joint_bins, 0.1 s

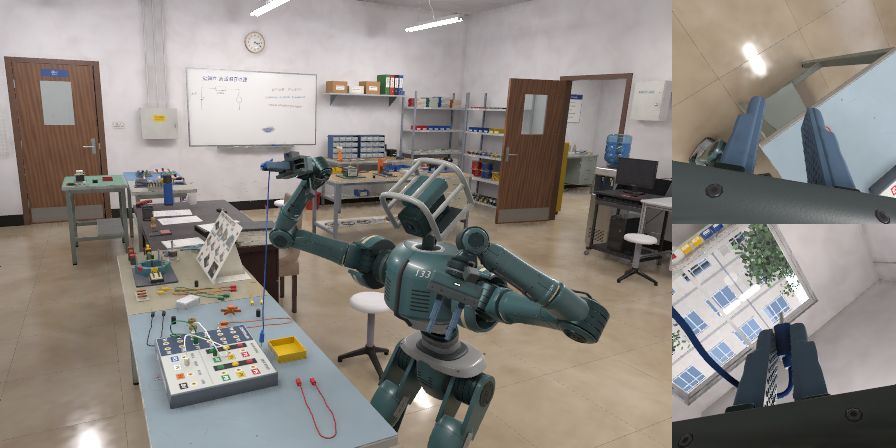R joints 107 44 -36 110 -133 85 -123, 459 -232 676, 99 13 11, -16 94 30, 12. L joints 131 73 -87 116 -78 103 -102, 389 330 376, 44 0 -90, 50 -83 25, 30. Torso joints 352. Base. Camera 1217 936 846, -64 -74 -23, -76 65 2

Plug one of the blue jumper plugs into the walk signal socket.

132 117 121 117 128 129 127 0 128 128 128 128 128 128 128 69 128 128 128 128
